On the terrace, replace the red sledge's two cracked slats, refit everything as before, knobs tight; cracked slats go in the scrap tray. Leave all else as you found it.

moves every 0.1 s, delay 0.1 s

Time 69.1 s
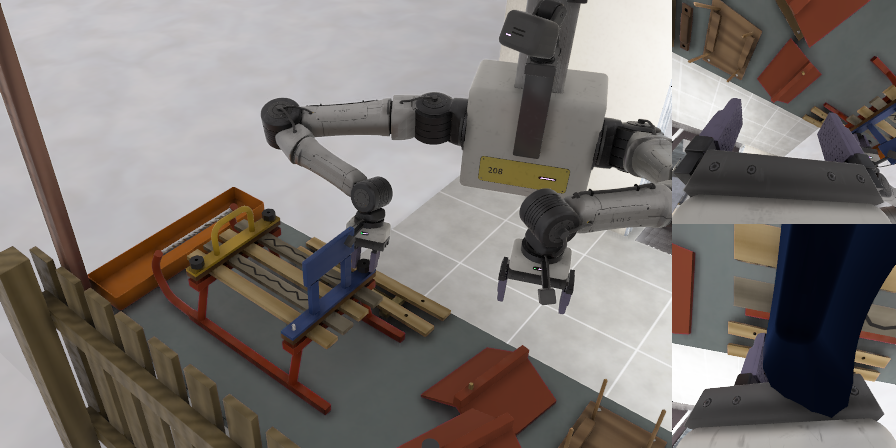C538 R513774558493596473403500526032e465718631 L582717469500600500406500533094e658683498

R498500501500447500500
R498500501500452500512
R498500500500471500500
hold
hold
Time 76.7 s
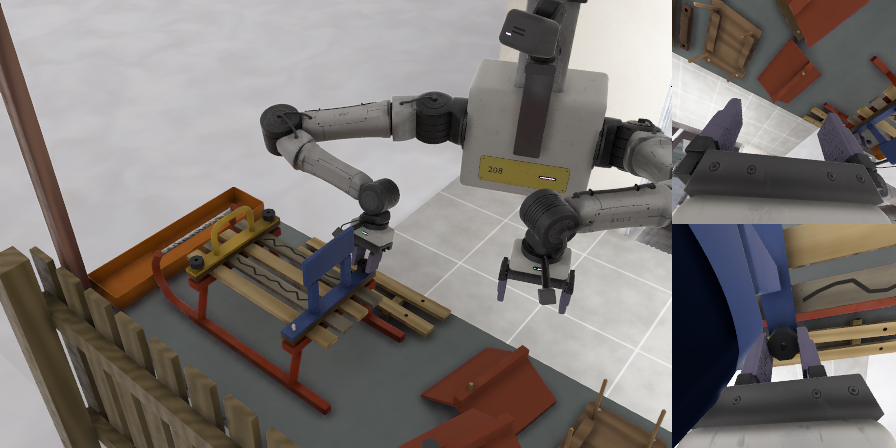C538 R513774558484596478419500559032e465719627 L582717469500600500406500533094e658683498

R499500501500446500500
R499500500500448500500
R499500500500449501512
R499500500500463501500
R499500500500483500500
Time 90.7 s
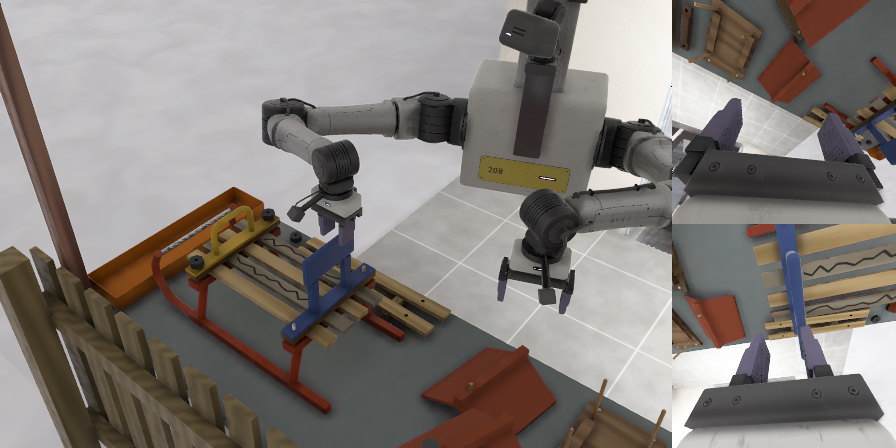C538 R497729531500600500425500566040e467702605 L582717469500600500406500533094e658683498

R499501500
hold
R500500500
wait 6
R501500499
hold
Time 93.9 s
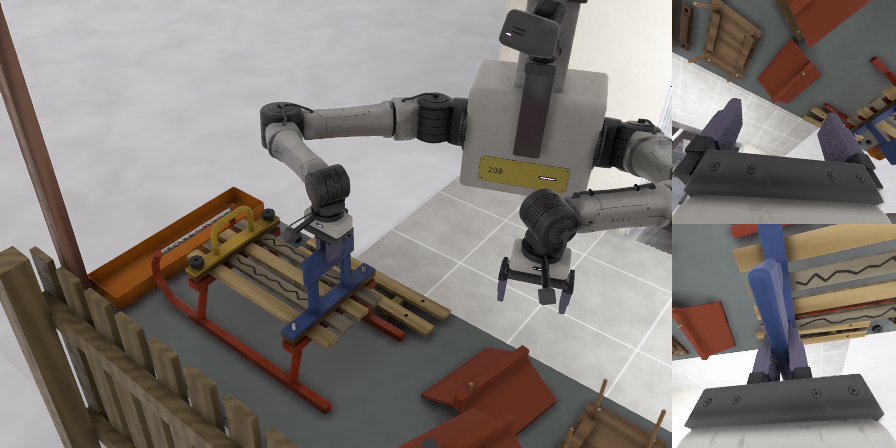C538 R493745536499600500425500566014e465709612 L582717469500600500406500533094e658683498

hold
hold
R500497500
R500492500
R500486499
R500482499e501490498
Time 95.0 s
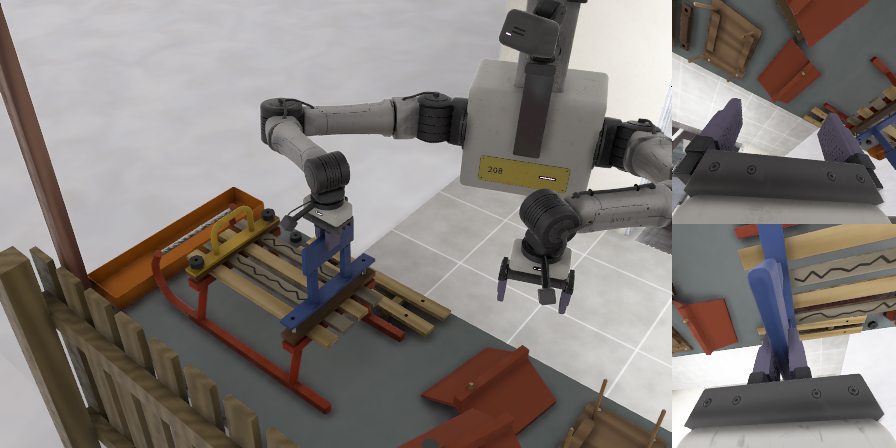C538 R492737535499600500425500566013e466705611 L583717469500600500406500533094e658683498

hold
R504498496
R509496490500500499500
R516495479
R521497469
R525505462
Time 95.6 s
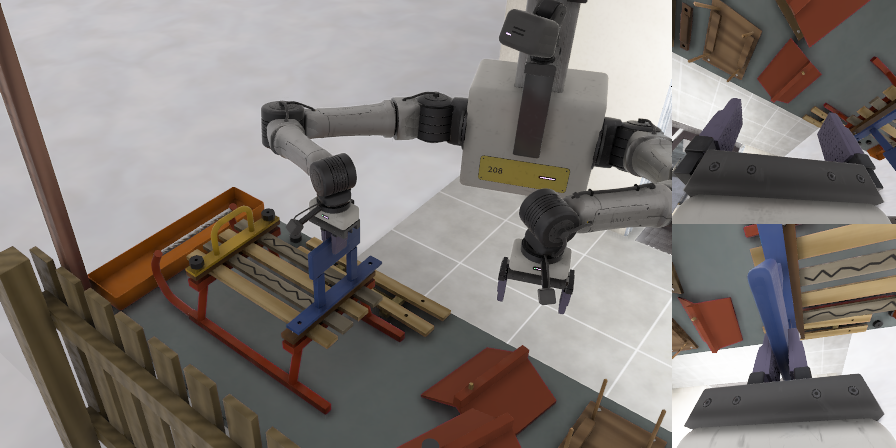C538 R497736529500600500425500566013e467705606 L582717469500600500406500533094e658683498

R525513460
R523523462
R520531464
R515539469
R510544473e512515477
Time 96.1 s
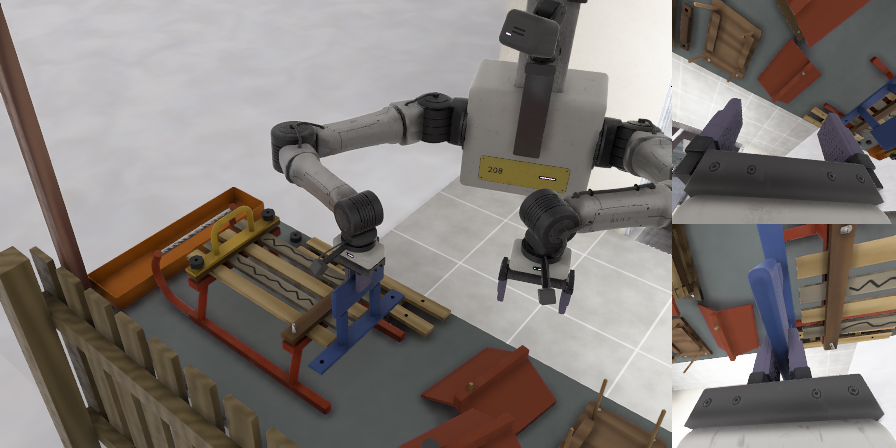C538 R509747509500600500425500566013e474707585 L582717469500600500406500533094e658683498

R505547478
R501549482
R497551486
R495550490
R495543494
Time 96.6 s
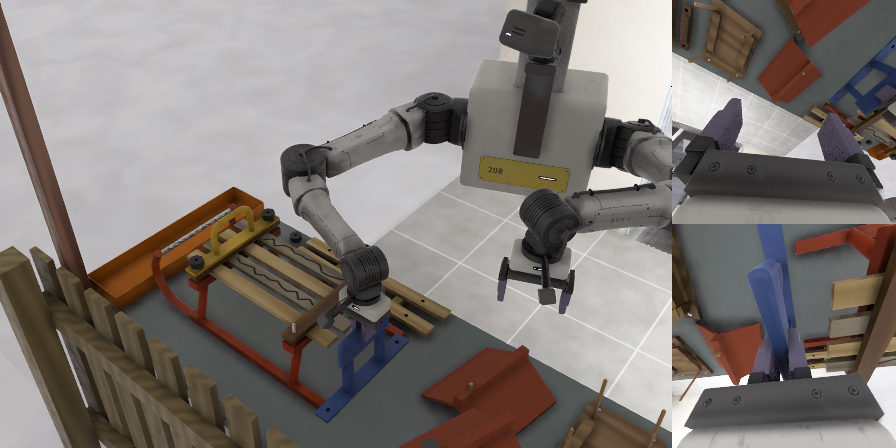C538 R510772499500600500425500566013e479717575 L583717469500600500406500533094e658683498

R495535497
R497525499
R499518500
R500513500
R499511500
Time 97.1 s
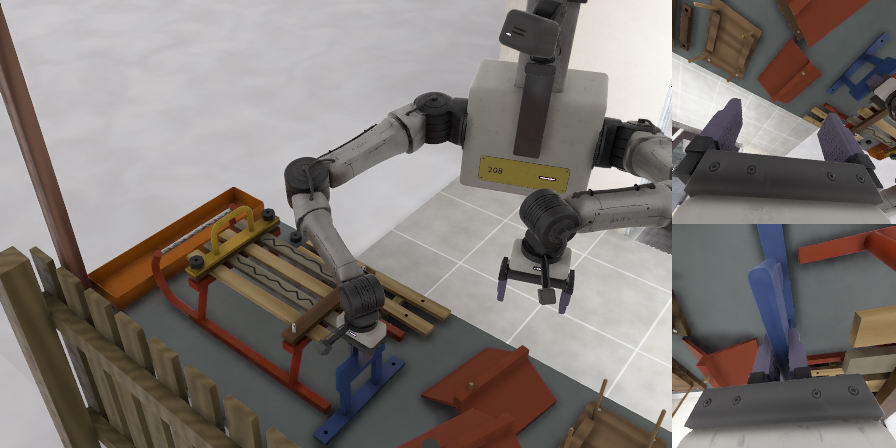C538 R509787498500600500425500566013e481725573 L582717469500600500406500533094e658683498

R499506500
hold
hold
R501501500500501500527
hold
hold
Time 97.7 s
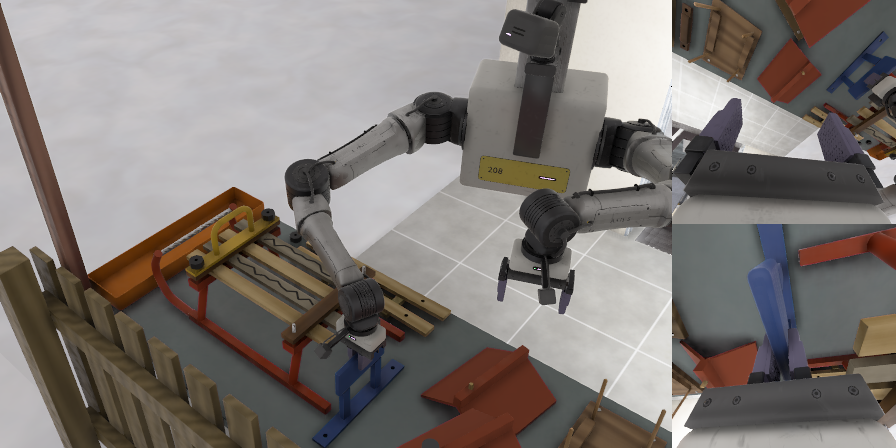C538 R508789498500600500425500566013e481726573 L582717469500600500406500533094e658683498

hold
hold
hold
hold
hold
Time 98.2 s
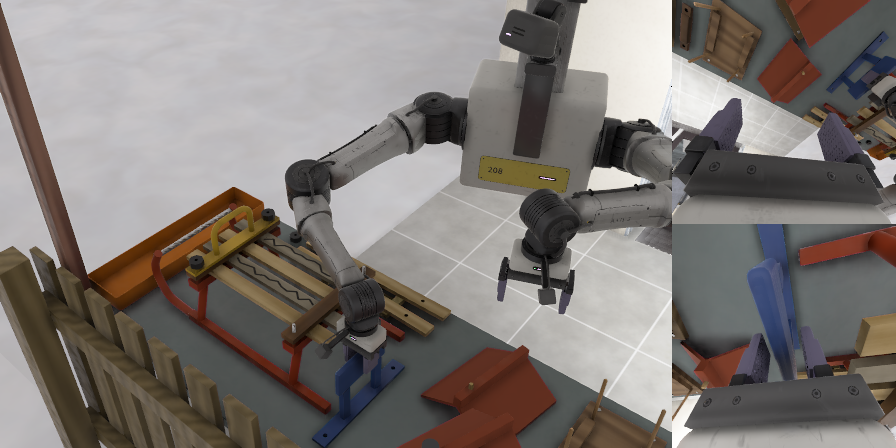C538 R508789498500600499425500566040e481727573 L582717469500600500406500533094e658683498

R500497500
R499492500
R499484500
R500475500
R497470505500500500511
R492470514
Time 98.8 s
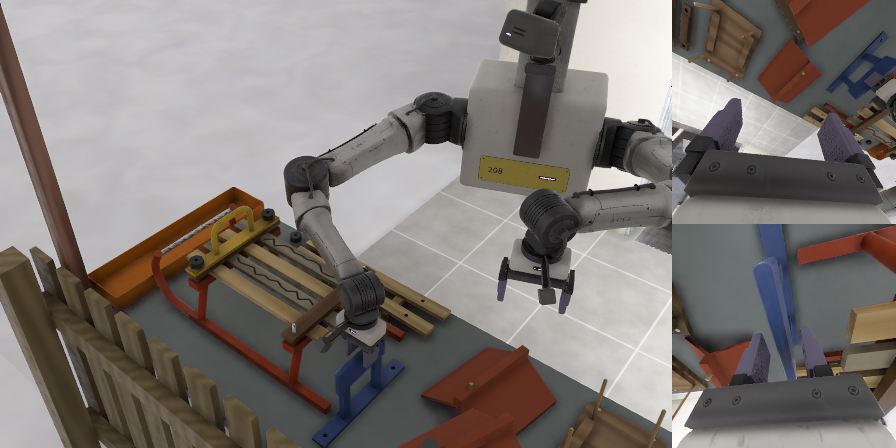C538 R508783498500600499425500566040e481724574 L582717469500600500406500533094e658683498

R487472524
R484474533e481485531
R482479540e479485539
R482486544
R482493545
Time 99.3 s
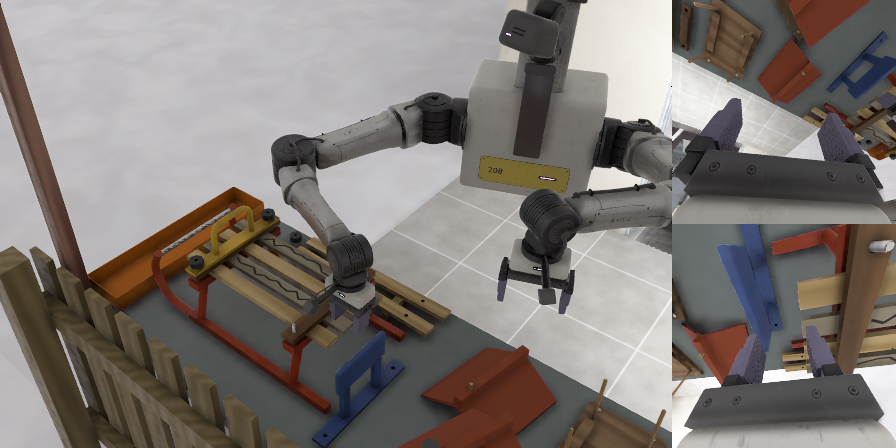C538 R502769511500600499425500566051e472716588 L582717469500600500406500533094e658683498

R481496544
R483499539
R486501531
R492502520501499500500
R496501509
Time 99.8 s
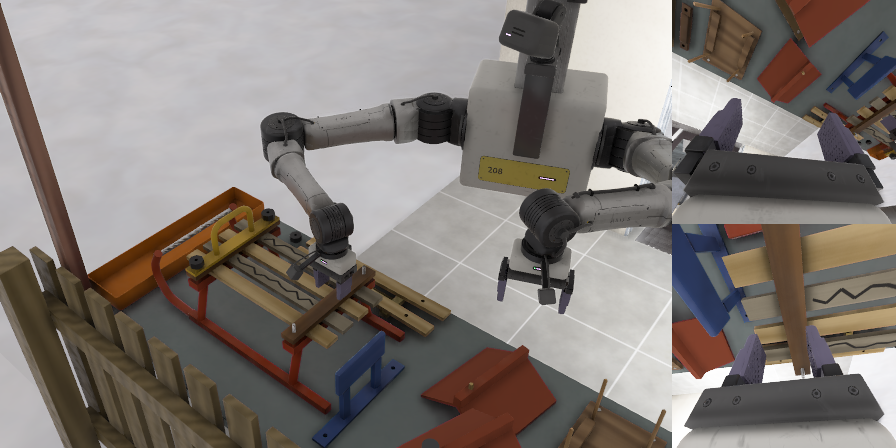C538 R494767533500600499425500566051e466715610 L582717469500600500406500533094e658683498

R499501502
R499500500
hold
hold
R500500500
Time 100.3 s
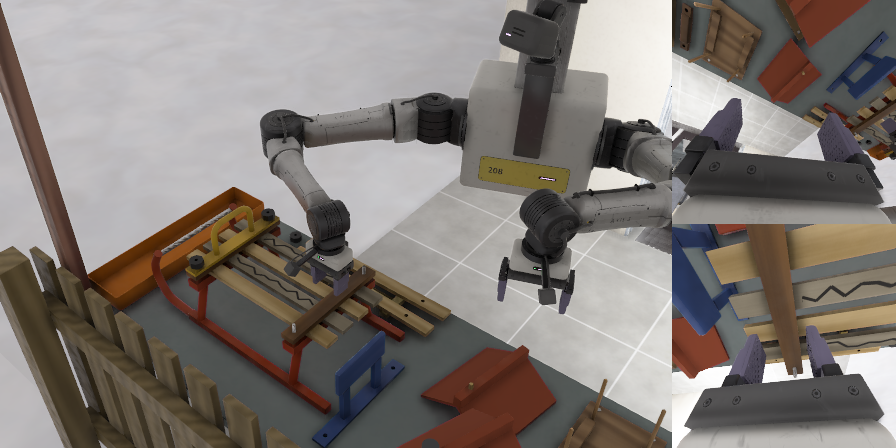C538 R493767535500600500425500566051e465715612 L583717469500600500406500533094e658683498

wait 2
R500507501
R500515501
R500526501
R500532500
R500529500
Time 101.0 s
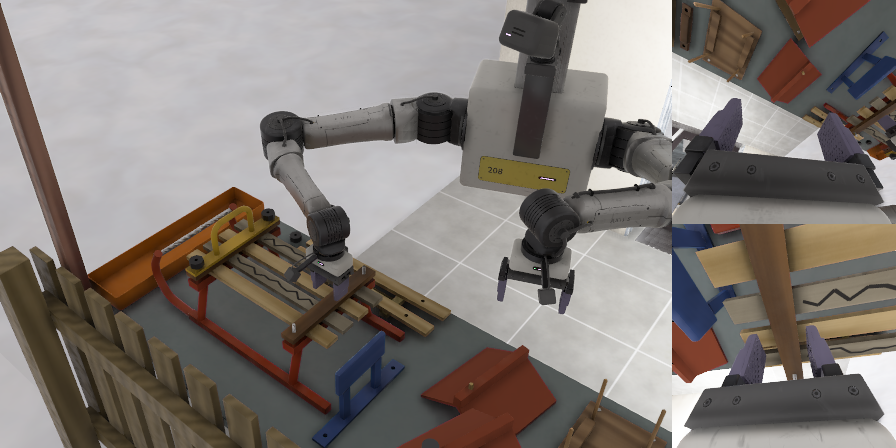C538 R493773536500600500425500566051e465717612 L582717469500600500406500533094e658683498

R500520500
R500510500
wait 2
R501500500500500500472
hold
R500500500
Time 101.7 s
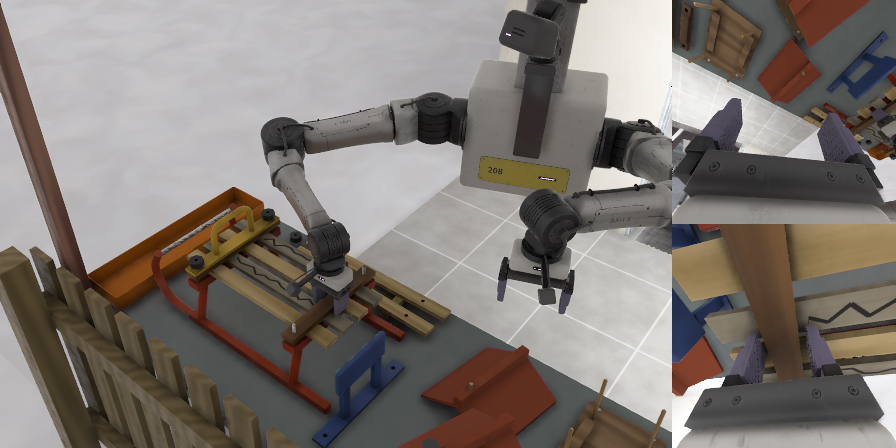C538 R493782536500600500425500566051e466720611 L582717469500600500406500533094e658683498

hold
hold
hold
R500499500
R500494500
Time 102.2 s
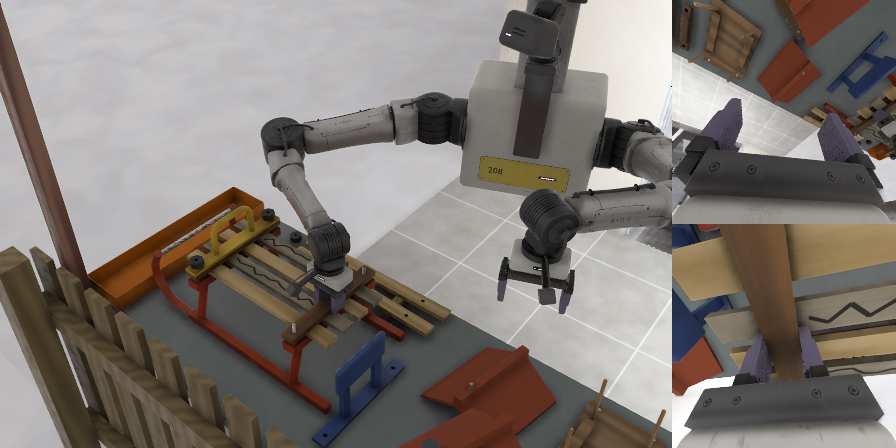C538 R493782536500600500425500566035e466720611 L583717469500600500406500533094e658683498

R500488500
R500481500
R500476500
R499478499
R499484500e499491502
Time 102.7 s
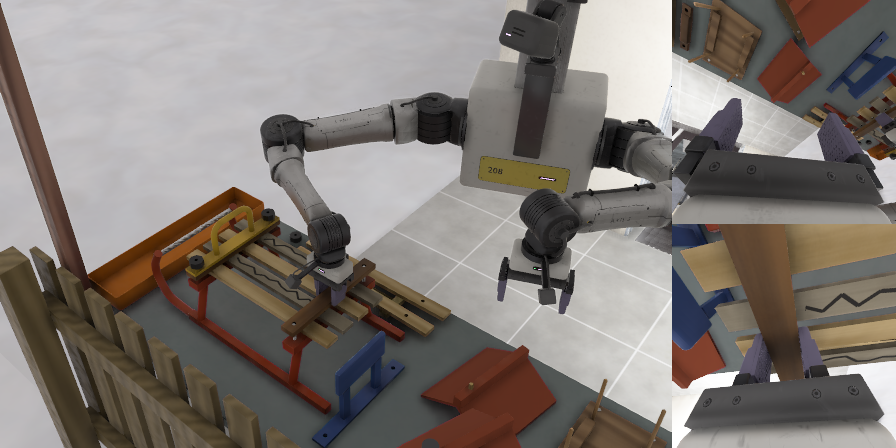C538 R493775536500600500425500566035e466718612 L583717469500600500406500533094e658683498

R500491500
hold
hold
hold
R504497498
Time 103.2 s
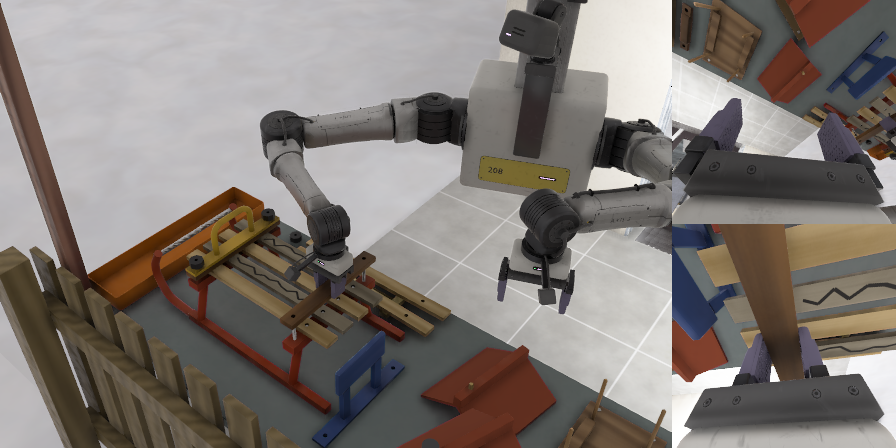C538 R493771536500600500425500566035e465716612 L583717469500600500406500533094e658683498

R511494495500501500500
R523492489
R535492484
R543494481
R547497480500499500500
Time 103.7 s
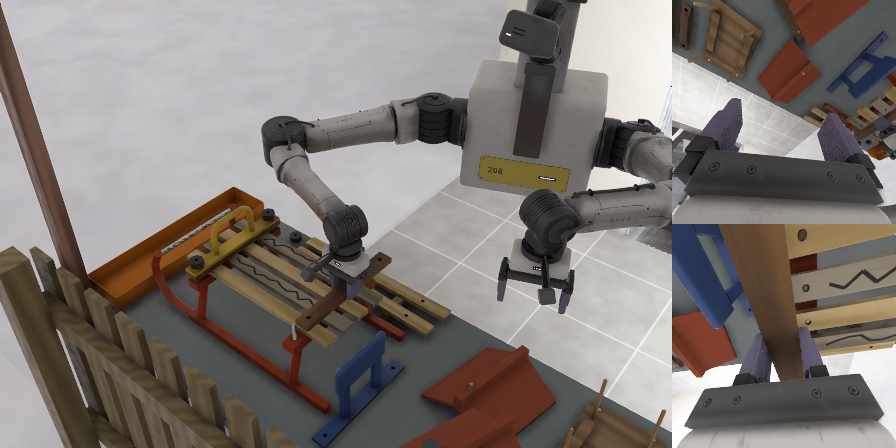C538 R504768530500600500425500566035e467716605 L582717469500600500406500533094e658683498

R549501479
R550505479e518503457
R549510480499499499500e520504459
R547516482e522508461
R542525486e522514466
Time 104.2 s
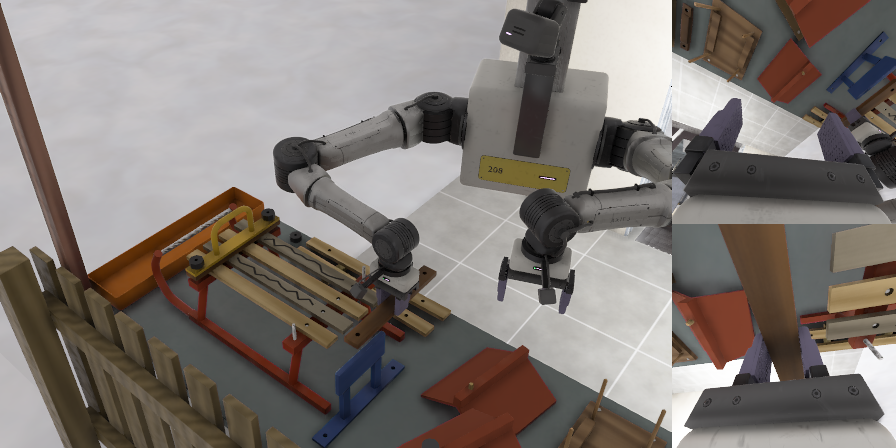C538 R529770519500600500424500565035e475717583 L582717469500600500406500533094e658683498

R537532491500500500500e521516471
R529540498e517521480
R522546505
R517548511
R515548515
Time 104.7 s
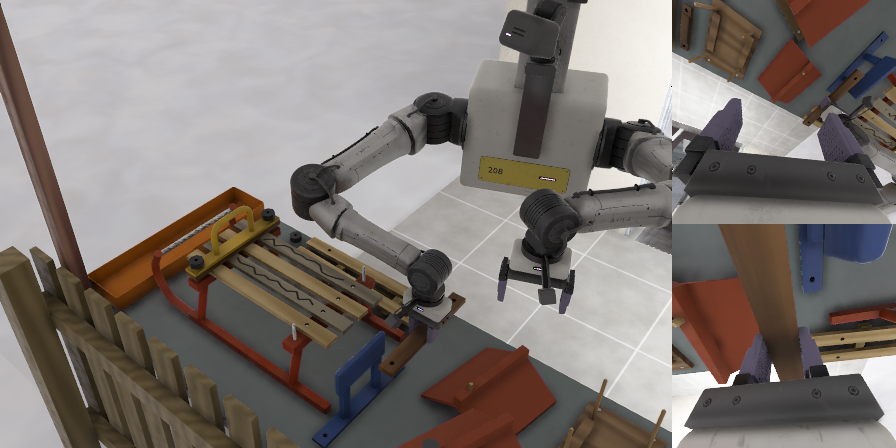C538 R545790517500600500424500565035e484727569 L583717469500600500406500533094e658683498

R514548517500501500500
R513546517
R510541514
R507533509
R503525505
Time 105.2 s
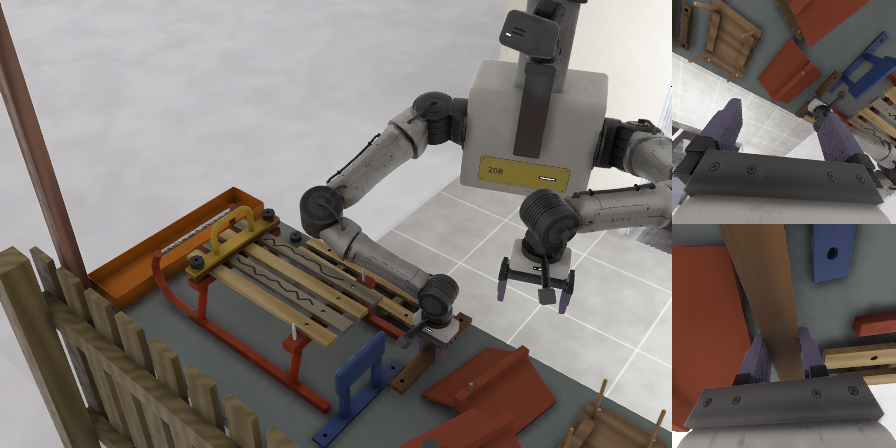C538 R552814525500600500425500566035e489741569 L583717469500600500406500533094e658683498

R501518501
R500513500
R500510500
R500506500
hold
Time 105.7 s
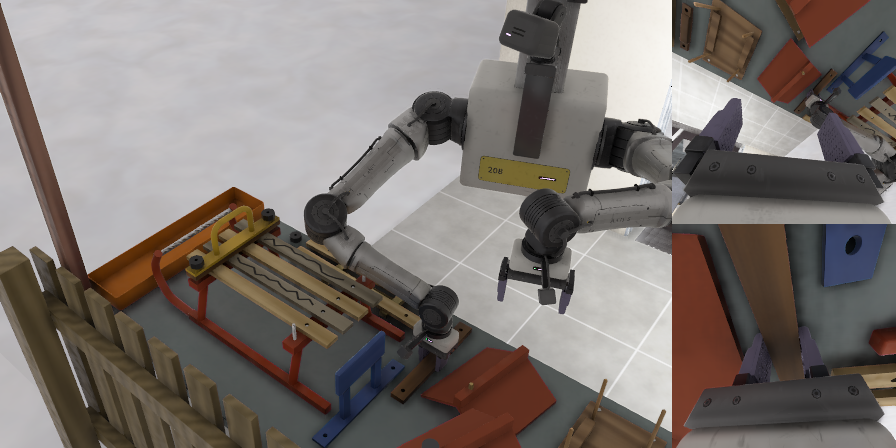C538 R553823525500600500425500566035e491747570 L582717469500600500406500533094e658683498

hold
R499501500500500500517
hold
hold
hold
R500500500
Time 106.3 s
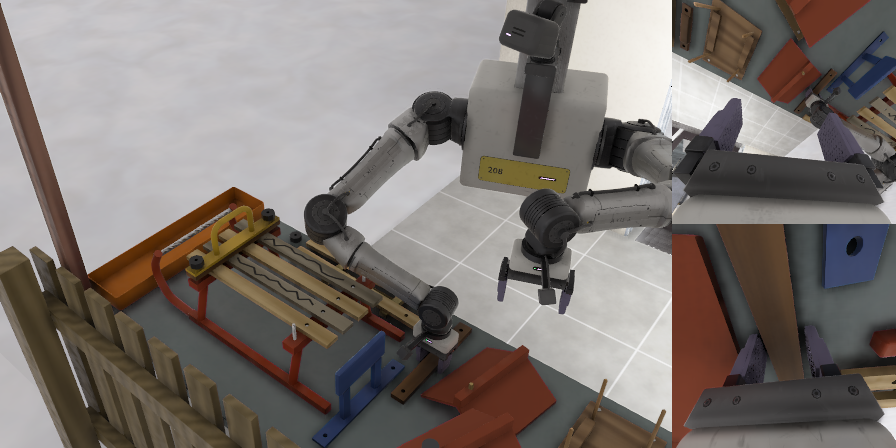C538 R553823525500600500425500566052e491747570 L582717469500600500406500533094e658683498

hold
R500497500
R500490500
R497480500500506500500
R491470502500516500500
R484462503500527500500
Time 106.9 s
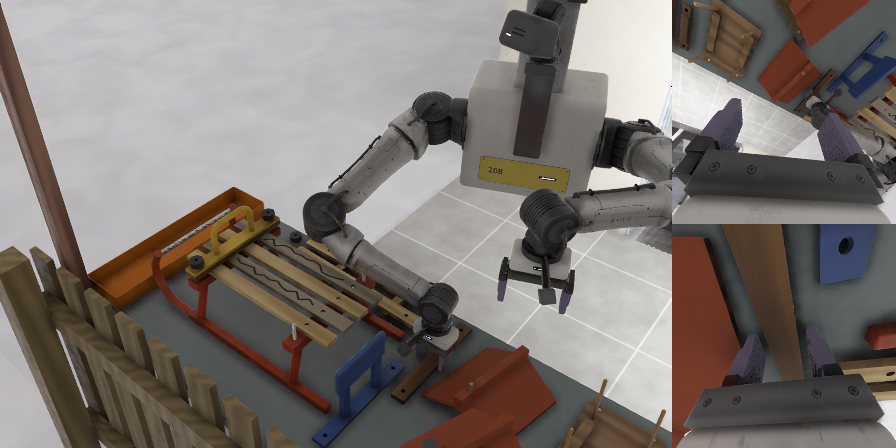C538 R552819525500600500427500568052e490745570 L583717469500600500406500533094e658683498

R479459504500535500500e480480516
R476460503500539500492e481480517
R476461503500540500500
R476462504500540500500
R475463505500540500500
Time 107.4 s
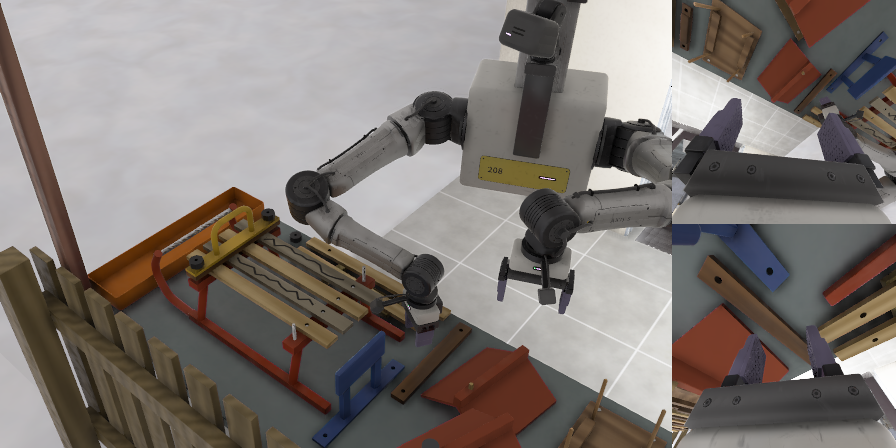C538 R542798527500600500479500598052e480736579 L582717469500600500406500533094e658683498

R474464504500540500500
R473465504500539500500
R472465504500540499500
R471466504500540499500e488481521
R471467504501540500500
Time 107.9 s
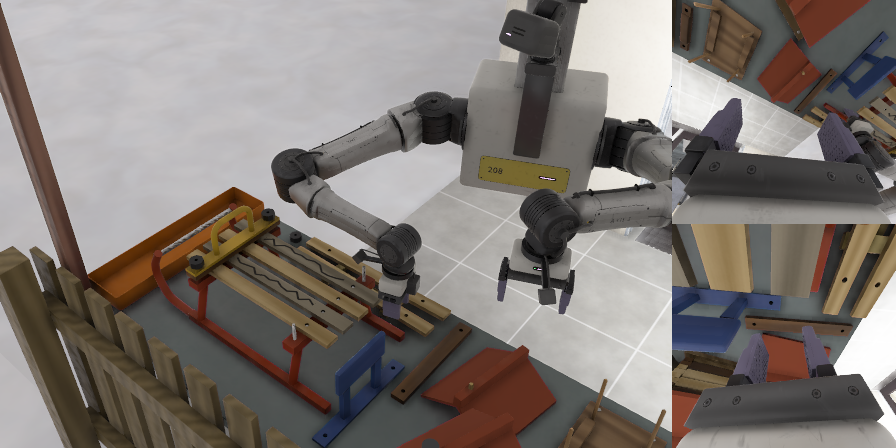C538 R528779530500600499550501587044e473728590 L583717469500600500406500533094e658683498

R469468504501539500500
R467469504500539500500
R465471504500540500500
R463473504500540500500
R460475504500540500500
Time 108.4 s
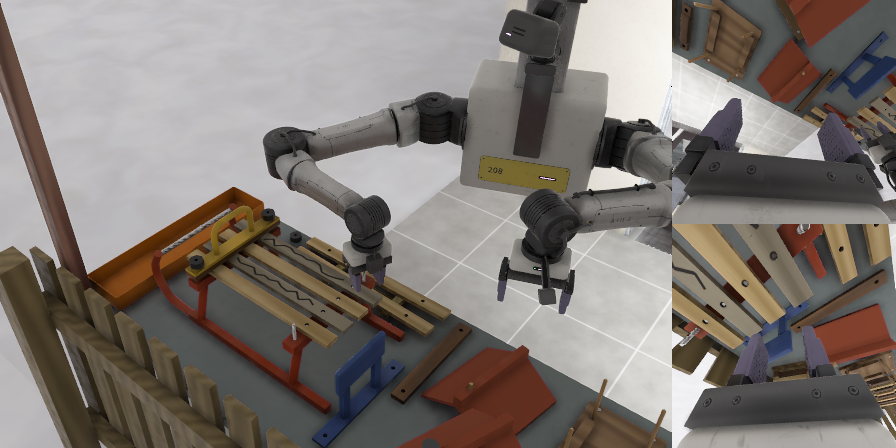C538 R511762533500600500595500531044e468720602 L582717469500600500406500533094e658683498

R456478505500540500500
R454483505501539500500
R452487506501539500500e496491520
R451491506500539501500
R450496508500540501500
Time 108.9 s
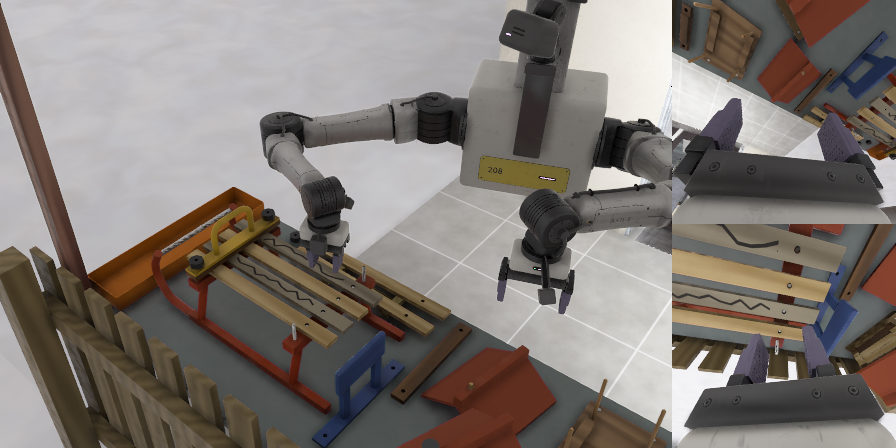C538 R488751536501600500592499460044e465715614 L583717469500600500406500533094e658683498

R451500509500540500500
R453503510500539500500
R456505511500539501500
R459506512500540501500
R462507512500540500500
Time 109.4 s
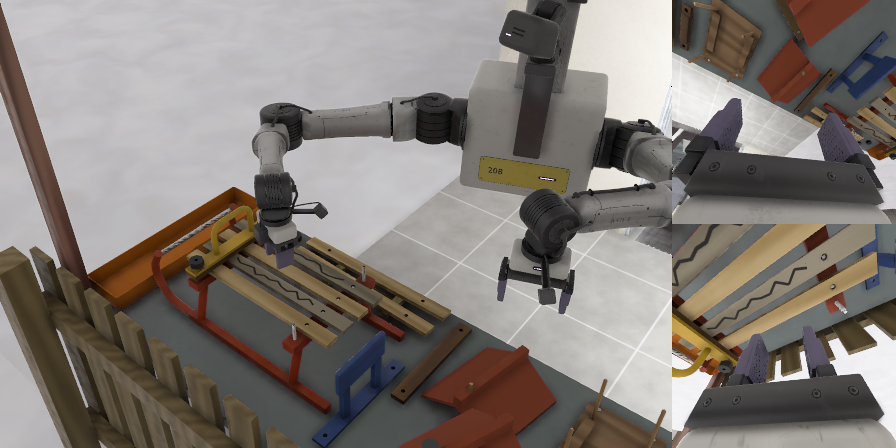C538 R463751541500600500542500409044e464715622 L582717469500600500406500533094e658683498

R464508512500540500500
R466508513500539500500
R468508513500539500500
R470508514500540500500
R471507514500540501500e499497506
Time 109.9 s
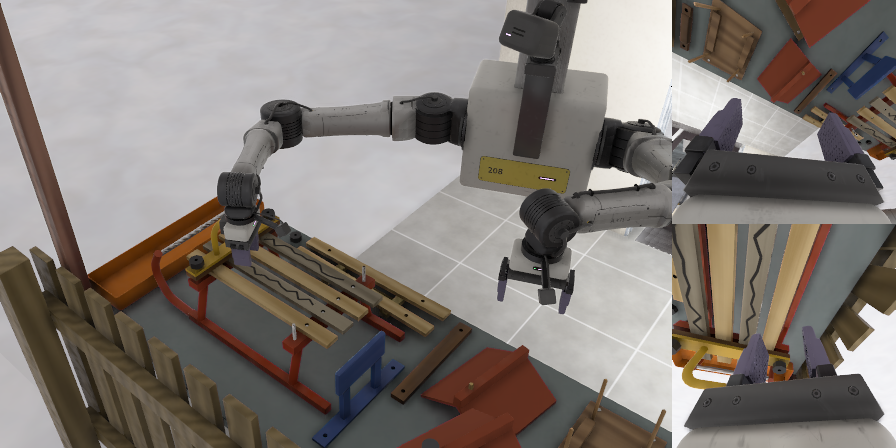C538 R444755548501600500470500404044e464716627 L582717469500600500406500533094e658683498

R471508514500540501500
R472508514500539500500
R473509514500540500500
R473507514500540500500
R473507514500540500500
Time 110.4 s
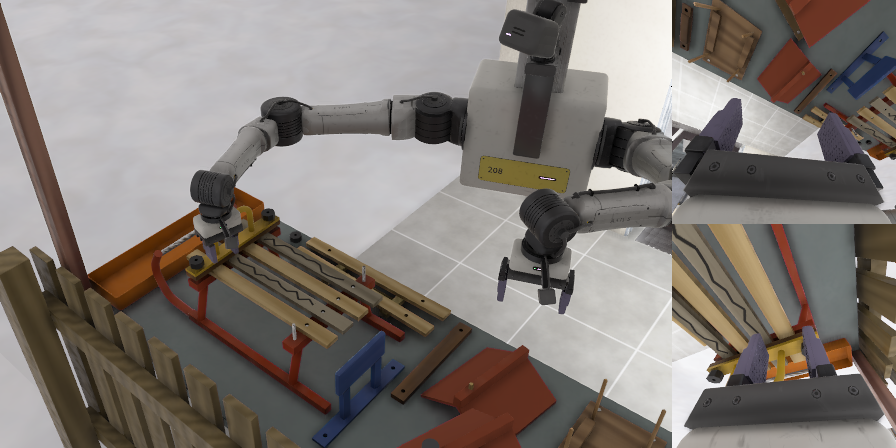C538 R429760556500600500414500449044e465715630 L582717469500600500406500533094e658683498

R473508514500539500500
R474508514500538500500
R476506512500535500500
R481504509500528500500
R488503506500518500500
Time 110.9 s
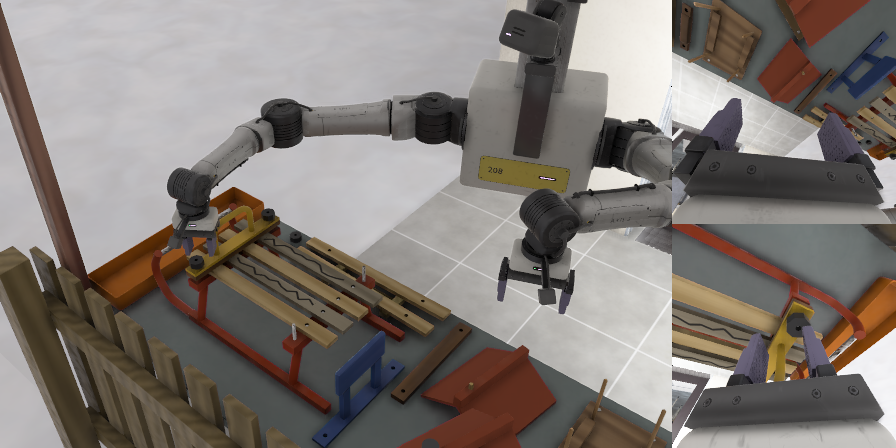C538 R416763564500600500401501516044e465717629 L583717469500600500406500533094e658683498

R494502503500509501500
hold
hold
hold
hold
hold
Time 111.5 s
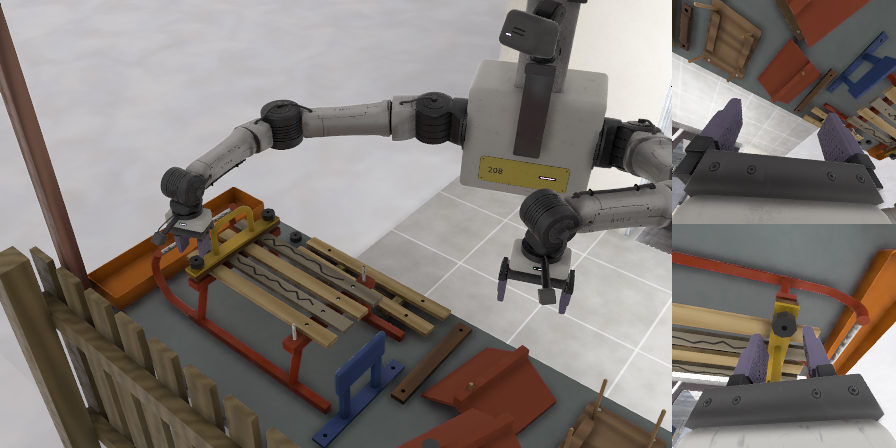C538 R412764565500600499406500533044e465717629 L582717469500600500406500533094e658683498

R499500500
hold
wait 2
R500504500
R500510500
R500519500
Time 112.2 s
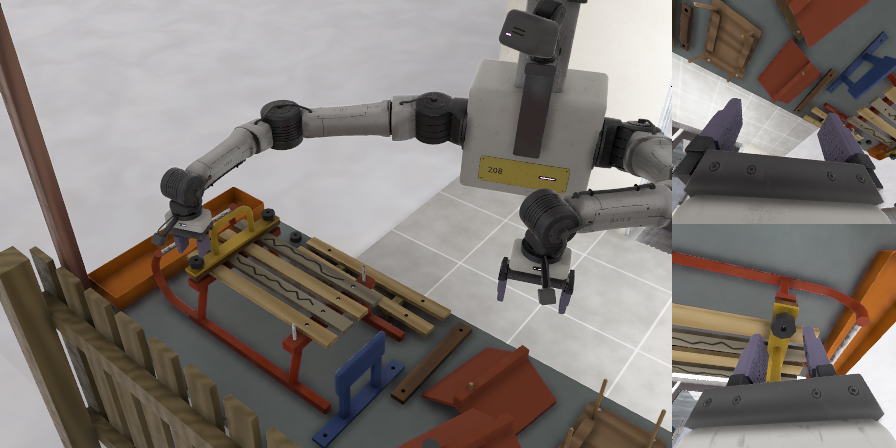C538 R412765565500600499406500533044e465717628 L582717469500600500406500533094e658683498

R500525500501499499500
R500522500
R500515500500500500500
R500507500
hold
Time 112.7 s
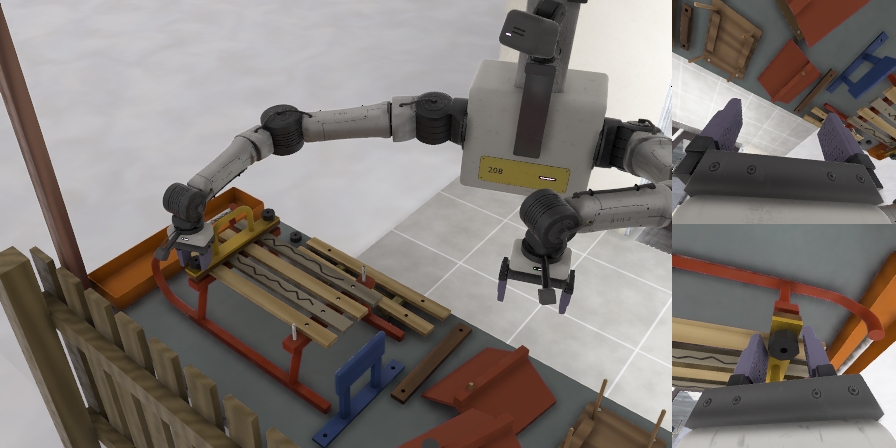C538 R412775565500600500405500532044e465720627 L583717469500600500406500533094e658683498

hold
R500500500500500500479
hold
hold
hold
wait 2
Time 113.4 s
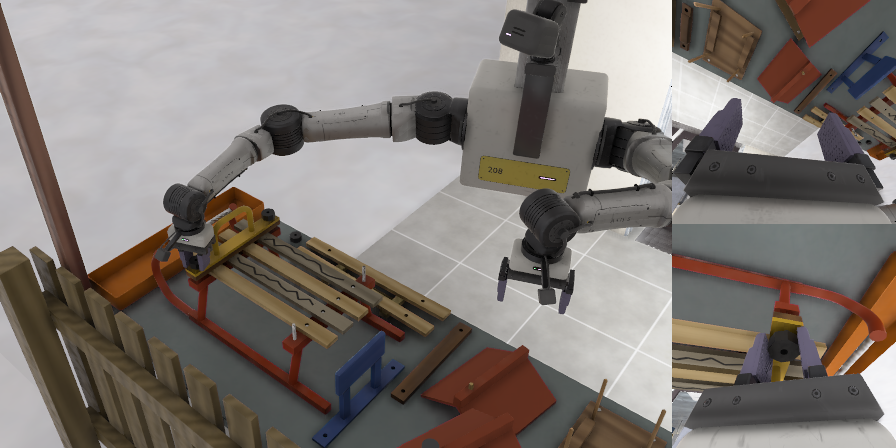C538 R412775565500600500405500533033e465720627 L582717469500600500406500533094e658683498

R500500500500496500500
R500500500500477500500
R500500500500456500500
R499500500500446500500e501497501
R499500500500444500500
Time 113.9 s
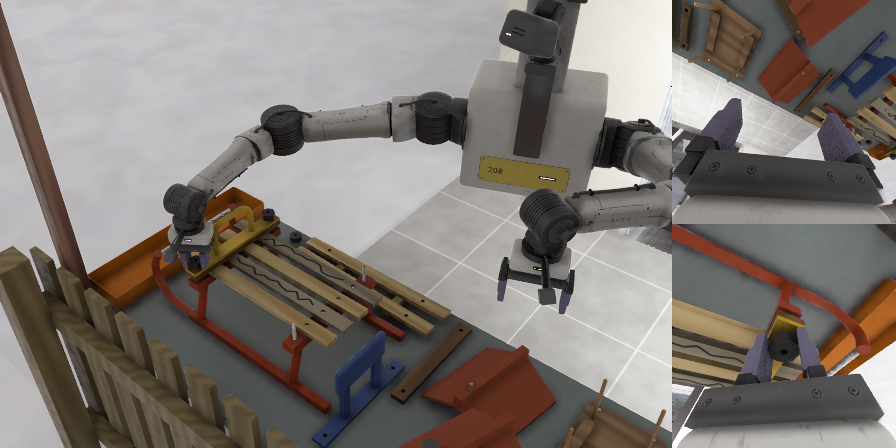C538 R412775565500600500400500501032e465720627 L582717469500600500406500533094e658683498

R499500500500443500500
R499500500500443500500
R499500500500443500500
R499500500500444500500
R499500500500444500500
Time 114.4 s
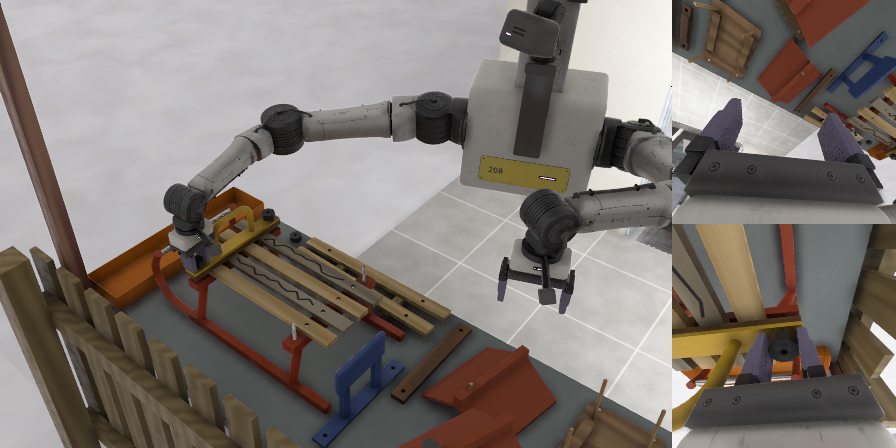C538 R412775565500600500447500415032e465719627 L583717469500600500406500533094e658683498

R499500500500444500500
R499500500500443500500
R499500500500444500500
R499500500500444500500
R499500500500444500500e500498500
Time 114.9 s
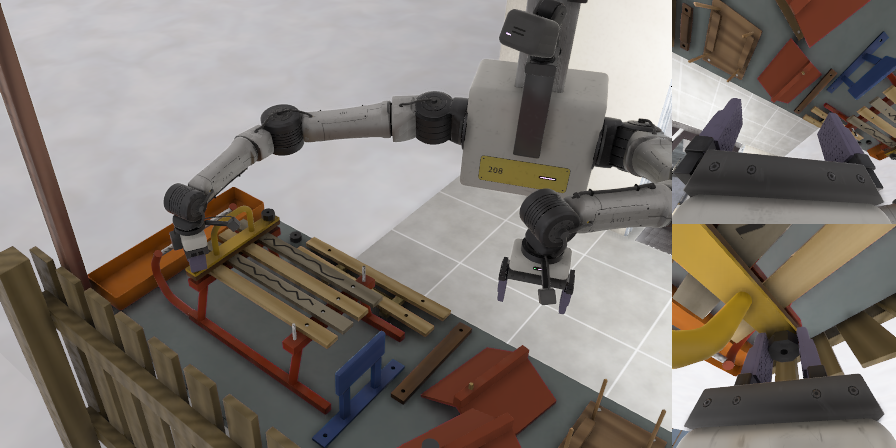C538 R412775565500600500545500411032e465720627 L583717469500600500406500533094e658683498

R499500499500443500500
R499500499500443500500
R499500499500443500500
R499500499500444500500
R499500499500443500500
